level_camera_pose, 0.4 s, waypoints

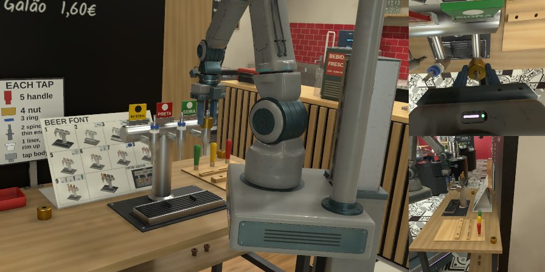R 24 286 1361, 0 100 0, 76 0 65, 40. Base. Camera 581, 1 24 97, 100 -6 0
R506572590500600500576500565040 B500500500

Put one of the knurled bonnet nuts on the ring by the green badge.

R506572590500600500596500472030
